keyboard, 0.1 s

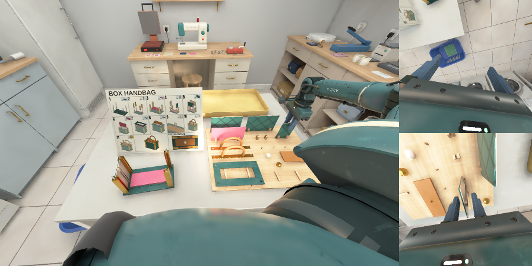R 437 479 519, 0 100 0, -5 0 100, 28. L -547 155 125, 0 100 0, -39 0 -92, 110. Base. Head -29 46. Camera 581, 0 72 70, 100 0 0

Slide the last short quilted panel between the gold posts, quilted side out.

R> f1
